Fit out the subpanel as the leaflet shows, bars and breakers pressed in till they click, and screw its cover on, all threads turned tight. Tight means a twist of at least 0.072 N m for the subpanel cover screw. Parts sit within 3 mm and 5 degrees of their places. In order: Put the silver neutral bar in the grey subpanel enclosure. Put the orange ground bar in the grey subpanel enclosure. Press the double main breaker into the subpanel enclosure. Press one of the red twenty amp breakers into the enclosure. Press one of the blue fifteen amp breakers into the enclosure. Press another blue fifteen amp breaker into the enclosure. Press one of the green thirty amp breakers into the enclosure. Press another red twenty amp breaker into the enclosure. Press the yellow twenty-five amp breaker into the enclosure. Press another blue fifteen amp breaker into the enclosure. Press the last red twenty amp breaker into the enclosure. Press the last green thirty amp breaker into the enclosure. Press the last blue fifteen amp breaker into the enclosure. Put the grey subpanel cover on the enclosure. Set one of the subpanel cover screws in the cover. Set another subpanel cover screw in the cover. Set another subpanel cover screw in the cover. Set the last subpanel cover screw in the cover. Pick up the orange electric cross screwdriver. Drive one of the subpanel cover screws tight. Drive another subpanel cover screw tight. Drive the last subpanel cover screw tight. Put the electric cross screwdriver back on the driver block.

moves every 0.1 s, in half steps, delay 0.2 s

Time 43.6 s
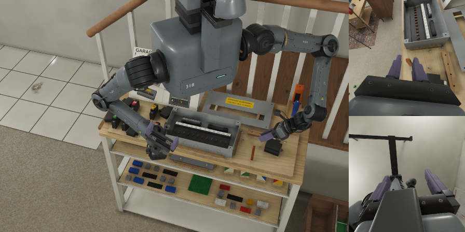C546 R481767482515408465585530457094e414800562 L591865559427568507547542578030e653758602

L496500512446514494500
L496500509445514491500
L496500509448514488500
L498500510448514483500
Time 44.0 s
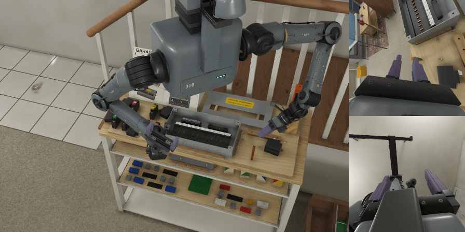C546 R481767481515408465585530457094e414800562 L590864561431571489556563554030e653750606

L499502512450514477500
L498502513454512472500
L498502510456510469500
L500500510455510466500
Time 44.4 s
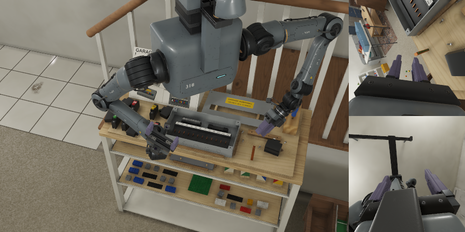C546 R481767481515408465585530457094e414800562 L589864563439572466572568516030e653743608

L499500512456510465500
L499506512458510463500
L499518512458508463500
L500540510458508466500
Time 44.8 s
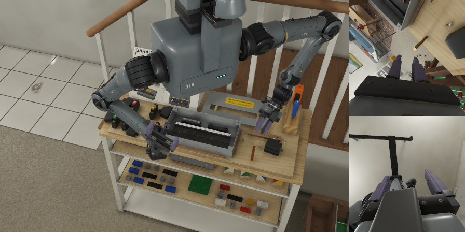C546 R481767481515408465585530457094e414800562 L589864566453572449586551492030e652745610

L498562510460508467500e463602521
L497582508463508469500
L497592505468506473500
L497574505478504482500
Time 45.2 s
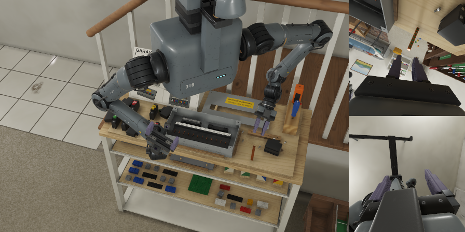C546 R481767481515408465585530457094e414800562 L589875568468562428595517473030e643768615

L498548503486502488500
L503524502
hold
hold
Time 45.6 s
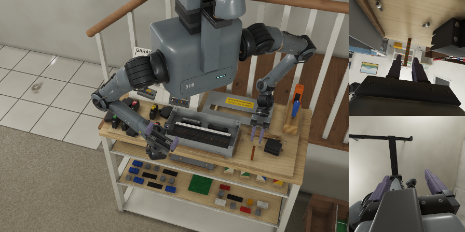C546 R481767481515408465585530457094e414800562 L589888569473554420595501468030e635780618

hold
hold
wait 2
L496510485
L491518471500502500500
